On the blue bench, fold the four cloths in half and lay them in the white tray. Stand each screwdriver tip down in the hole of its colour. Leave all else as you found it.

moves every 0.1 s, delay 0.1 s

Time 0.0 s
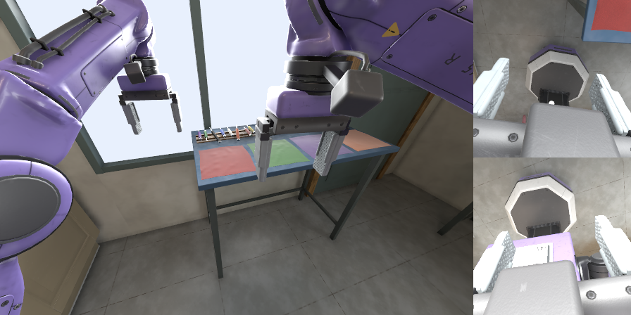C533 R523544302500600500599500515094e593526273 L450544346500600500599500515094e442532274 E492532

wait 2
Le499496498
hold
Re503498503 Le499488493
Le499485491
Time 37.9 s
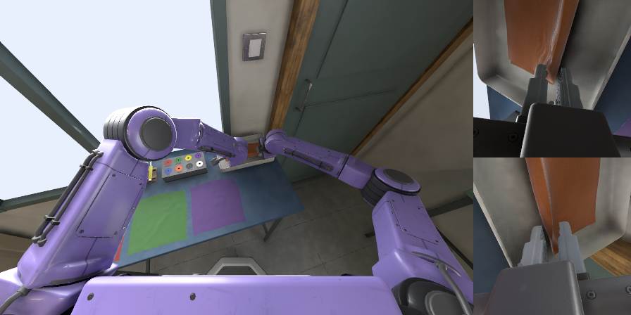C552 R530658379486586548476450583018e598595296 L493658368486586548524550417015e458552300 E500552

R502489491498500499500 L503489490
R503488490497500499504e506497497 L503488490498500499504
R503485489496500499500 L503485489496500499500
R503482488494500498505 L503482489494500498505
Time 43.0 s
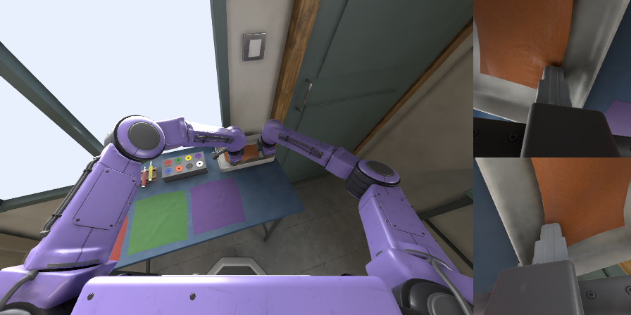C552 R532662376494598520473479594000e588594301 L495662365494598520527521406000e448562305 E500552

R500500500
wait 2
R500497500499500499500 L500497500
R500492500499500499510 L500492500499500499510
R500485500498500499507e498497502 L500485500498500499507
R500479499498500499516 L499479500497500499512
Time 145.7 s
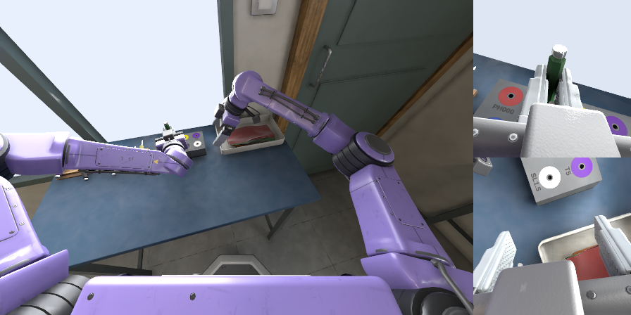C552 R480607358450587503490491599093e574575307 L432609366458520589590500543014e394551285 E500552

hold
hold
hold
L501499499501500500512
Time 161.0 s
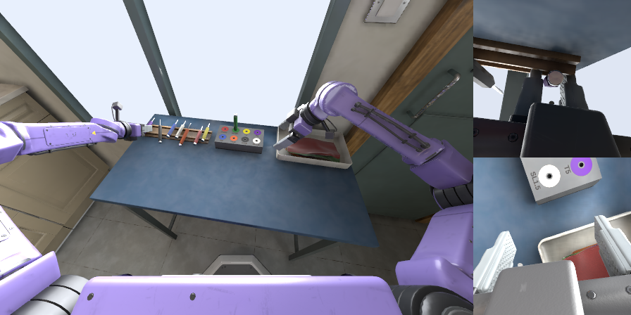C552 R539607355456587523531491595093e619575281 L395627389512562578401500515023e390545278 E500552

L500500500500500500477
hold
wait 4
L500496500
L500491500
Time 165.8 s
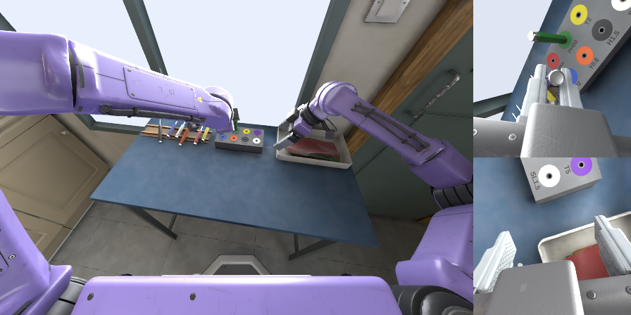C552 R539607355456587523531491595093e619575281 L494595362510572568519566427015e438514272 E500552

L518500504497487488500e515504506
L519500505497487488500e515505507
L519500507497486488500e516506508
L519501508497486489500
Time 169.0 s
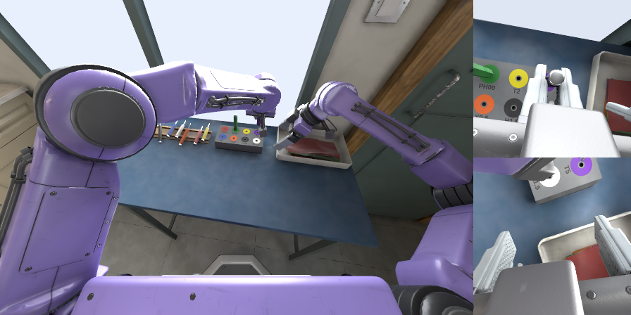C552 R539607355456587523531491595093e619575281 L522600377510579561599500484015e463529285 E500552

L500502500
L501503500
L501504499e498503504
L501504499e496504505
L500505500e495504506
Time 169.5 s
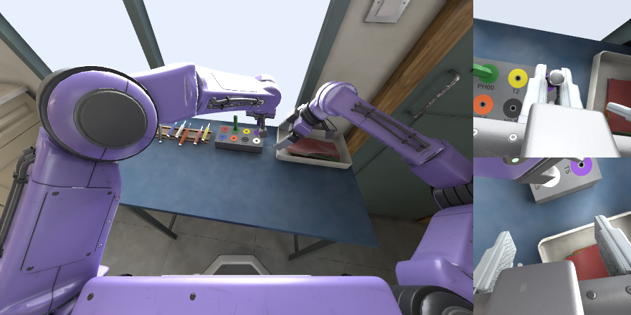C552 R539607355456587523531491595093e619575281 L523601377510579561599500484015e463530285 E500552

L499504500
L499505500
L500505499
L500506500
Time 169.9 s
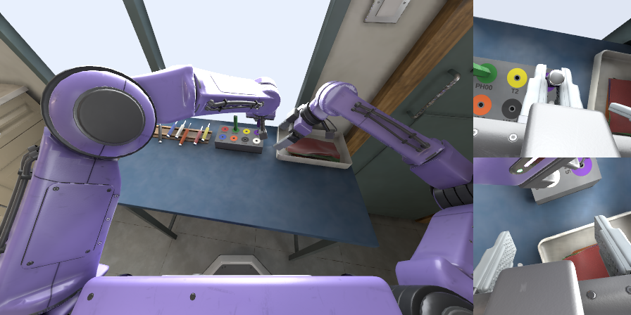C552 R539607355456587523531491595093e619575281 L523603377510579561599500484015e462531287 E500552

L500507500
L500508500
L500509499
L500510499e499505505
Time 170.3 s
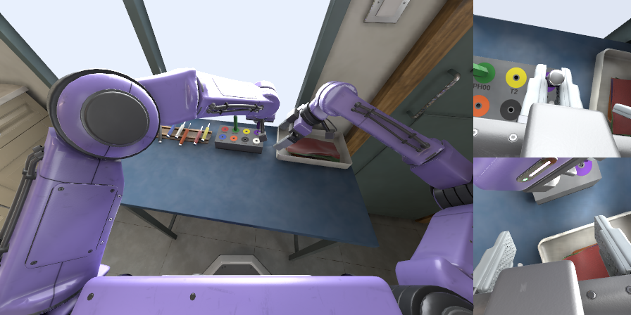C552 R539607355456587523531491595093e619575281 L523605377510579561599500484015e463532287 E500552

L500511499e497506506
L500511500e496507507
L499509500e498505505
L499507500
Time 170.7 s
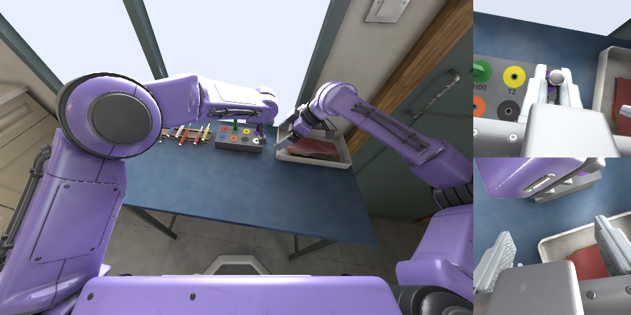C552 R539607355456587523531491595093e619575281 L523609377510578561599500484015e462533289 E500552

hold
L500502499
hold
hold
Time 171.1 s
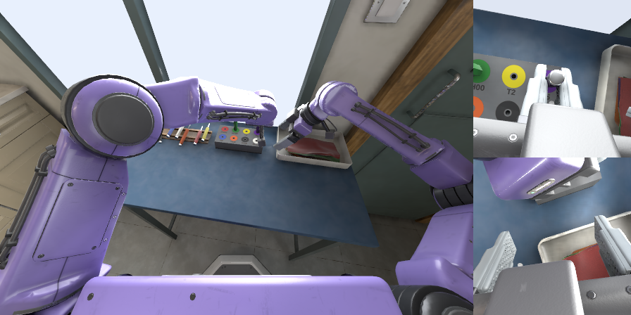C552 R539607355456587523531491595093e619575281 L523611377510579561599500484015e462534289 E500552

L500500500500500500511
hold
hold
hold
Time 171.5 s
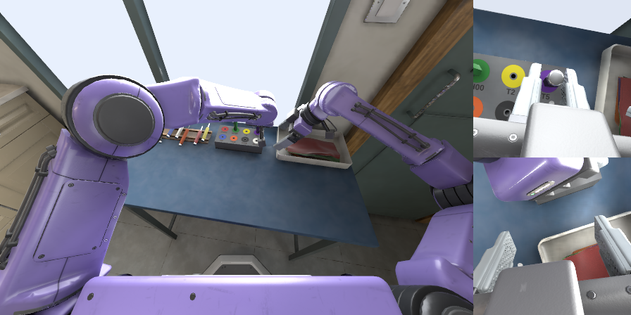C552 R539607355456587523531491595093e619575281 L523611377510579561599500484026e462534289 E500552

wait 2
L499498498
L499496495
L498493490
L498489485
L497483479
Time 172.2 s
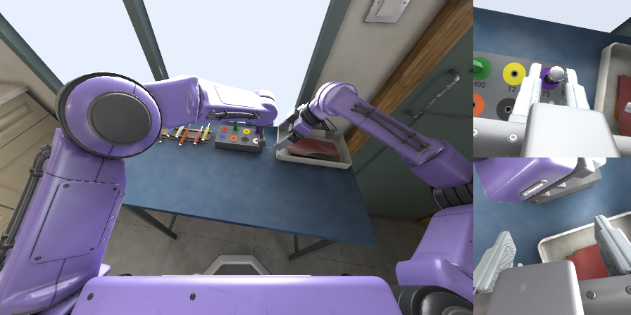C552 R539607355456587523531491595093e619575281 L522610375510579561599500484026e462532288 E500552

L496478474
L494480472500503503500
L493485474501506505500e488481485
L490492480502510509500
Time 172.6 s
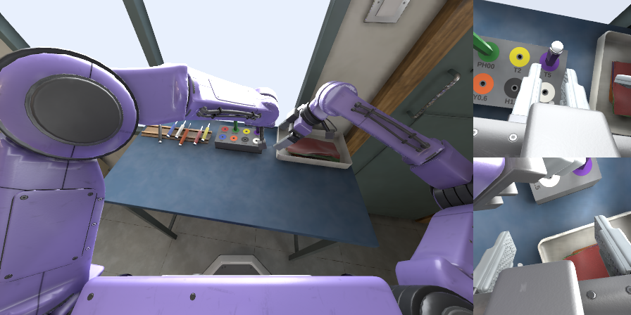C552 R539607355456587523531491595093e619575281 L521603367510578561599501484026e460525282 E500552

L488497485502513511500
L485500490503515512500
L482501492503516513500
L480502494503516513500
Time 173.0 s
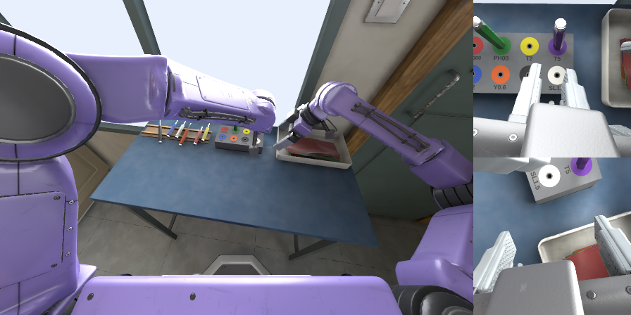C552 R539607355456587523531491595093e619575281 L517601361509578562594513470026e455520278 E500552

L478502496503515513500
L477502497504515513500
L477502499504515513500
L478502499504516513500e479497500
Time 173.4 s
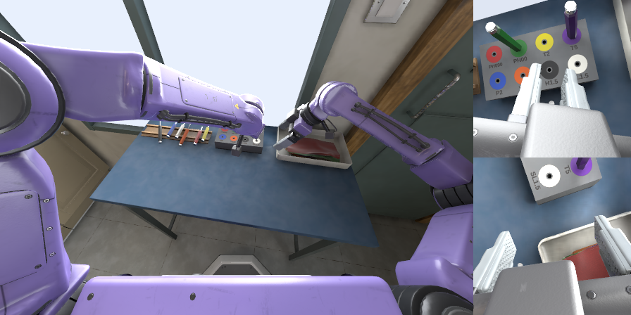C552 R539607355456587523531491595093e619575281 L510602359509576564584529453026e450518277 E500552

L478502499503516512500e478499501
L479502499503515513500e480499500
L481502500503515513500
L483501499504515514500
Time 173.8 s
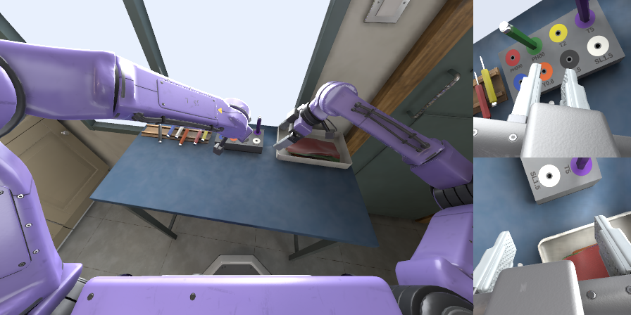C552 R539607355456587523531491595093e619575281 L502603359510575565567543440026e443517276 E500552

L484502499504515514500
L484502499504514514500
L484503499503514514500
L484503499503514514500
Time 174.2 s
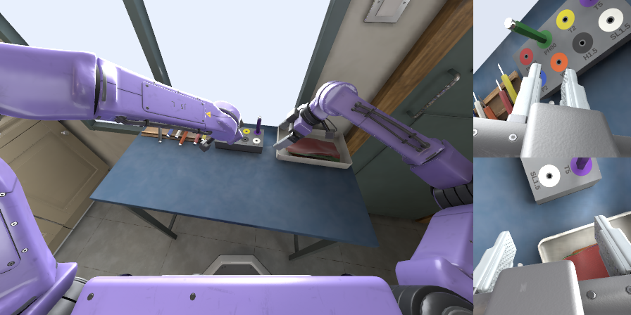C552 R539607355456587523531491595093e619575281 L496603358510574567547556431026e438516276 E500552

L484503499503514514500
L485503499504514514500
L485503499504514514500
L485503499504515514500e489500499
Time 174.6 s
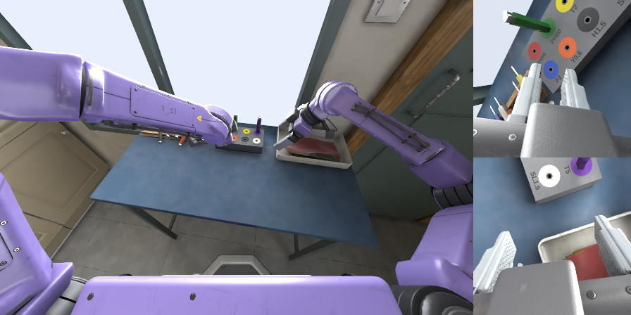C552 R539607355456587523531491595093e619575281 L491604358509573568524565428026e435516275 E500552

L485503499504515514500e488501500
L485503500504514514500
L485504500503514514500
L486503500503514514500
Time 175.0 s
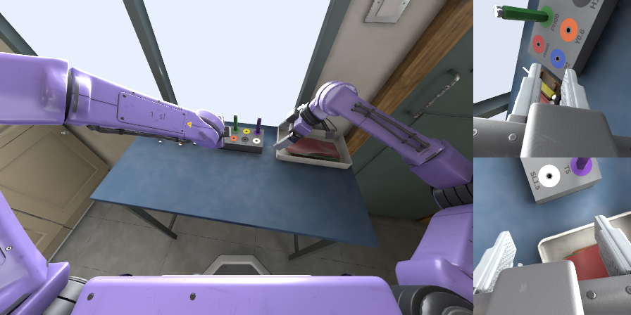C552 R539607355456587523531491595093e619575281 L485606358509571570499570429026e431516274 E500552

L486504500503514514500
L486504501504514514500
L486504501504515514500
L486504501504515514500
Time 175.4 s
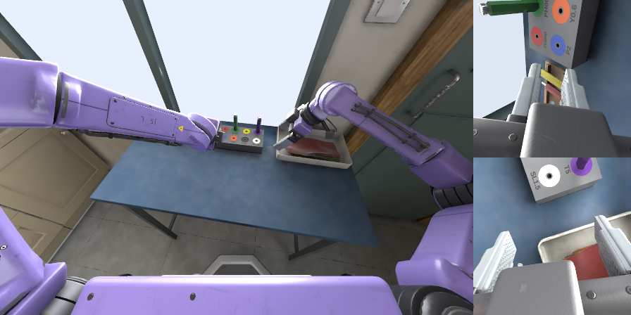C552 R539607355456587523531491595093e619575281 L480607358509570571474570434026e429515273 E500552

L486504501504514514500
L487505501504514514500
L487505502504514515500
L487505502503515514500
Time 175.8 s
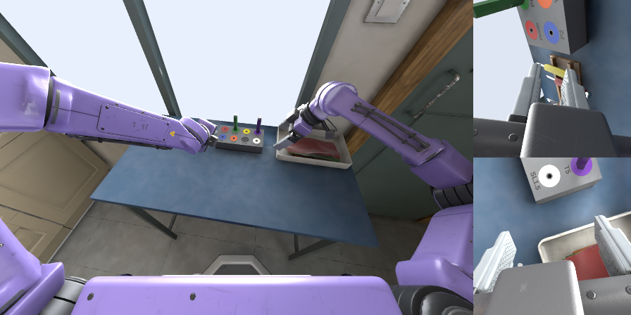C552 R539607355456587523531491595093e619575281 L476608358510568573451567444026e426516273 E500552

L487504503503514514500
L487504503503514514500
L487505503504514514500
L487505504504514514500
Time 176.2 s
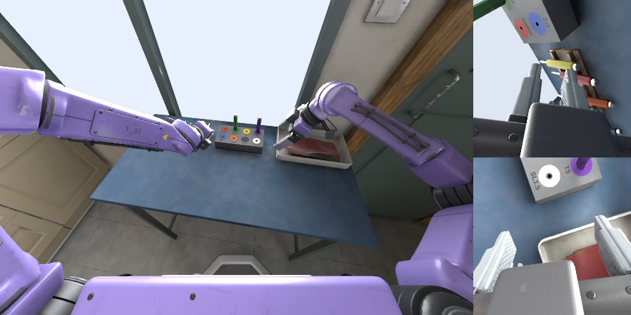C552 R539607355456587523531491595093e619575281 L471610359511567573431558457026e425516273 E500552

L487506504504514515500
L487505505504513515500
L487506505504513515497
L488506505504513515497
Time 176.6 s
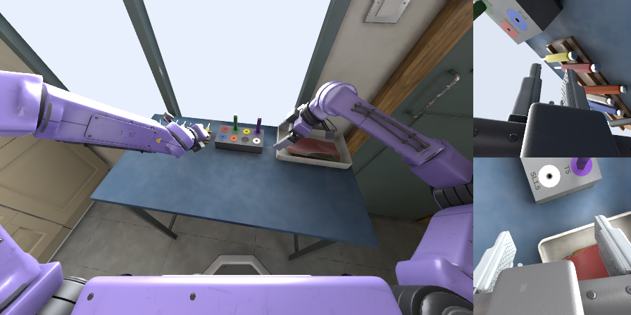C552 R539607355456587523531491595093e619575281 L466612360512566575415546473026e423517273 E500552

L488506505504513515500
L488507506504513515500
L488507506505513515500
L487507507505513516500
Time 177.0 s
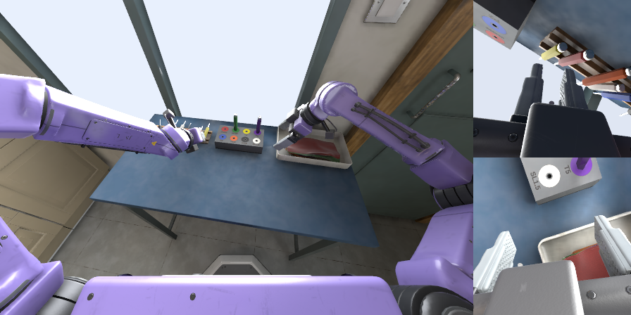C552 R539607355456587523531491595093e619575281 L462614362512564576405530489023e422518274 E500552

L488507507504513515500
L489507506504512514500
L491506506503511513500e492507505
L492504505503509511500e490507504
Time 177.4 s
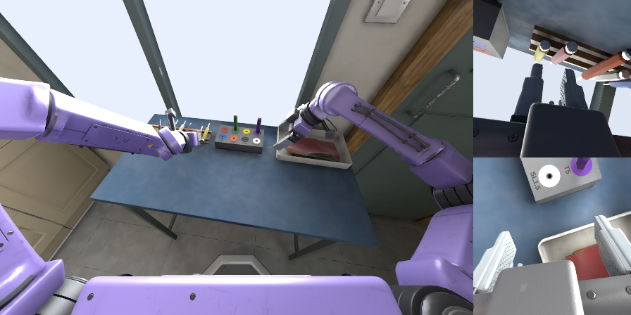C552 R539607355456587523531491595093e619575281 L458617365512563577401512506023e420519276 E500552

L494503504502506508500e490506503
L496503502e494504502
L499501500501502502500e497502501
L500500500
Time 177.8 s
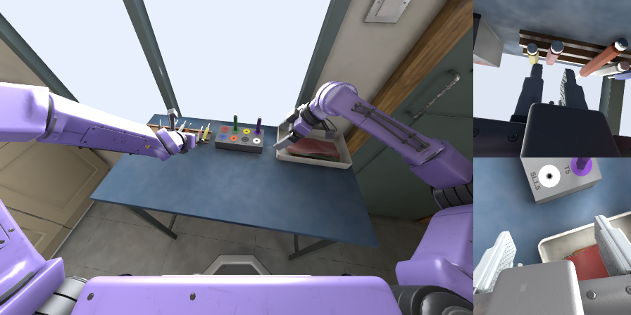C552 R539607355456587523531491595093e619575281 L456618366512562578401500515023e417522277 E500552

hold
hold
L500502501
L500505501500499500497
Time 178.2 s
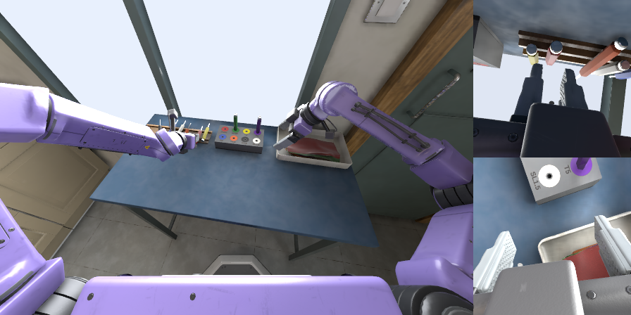C552 R539607355456587523531491595093e619575281 L455618366512561578401500516023e417522277 E500552

L500509502
L501511502
L501512502
L501510502
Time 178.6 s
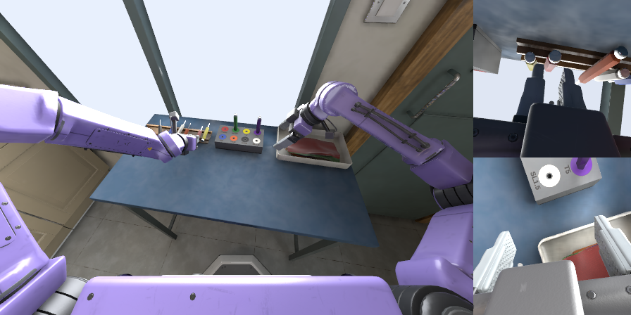C552 R539607355456587523531491595093e619575281 L456621367512562578401500515020e417523279 E500552

L501510502
L501509501
L500509501
L500507501
